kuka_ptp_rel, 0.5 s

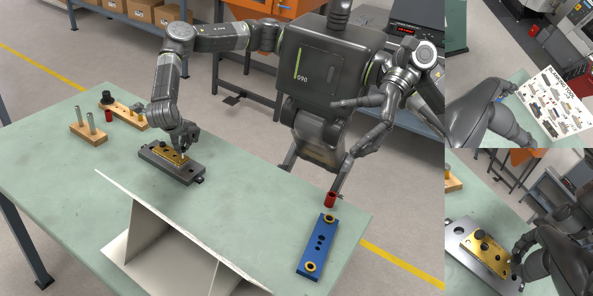R joints 96 31 -112 71 119 -107 -151, 446 -242 93, 0 0 -100, -99 -15 0, 14, tips 15 31 124, 24 59 125, 6 61 125, -10 43 56, -22 42 51. L joints 69 59 -25 138 69 -103 144, 405 215 369, 57 -68 -47, -55 -73 40, 96, tips 15 12 123, 21 -106 124, 4 -106 125, -13 -107 122, -28 -104 102. Torso joints 345. Base. Camera 1087 369 816, -63 -45 -63, -61 79 5

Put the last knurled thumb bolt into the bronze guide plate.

R: PTP_REL {A1 -1.42, A2 -0.14, A3 -0.01, A4 -0.19, A5 -0.83, A6 1.11, A7 -0.17}
R: GRIP(0.2)
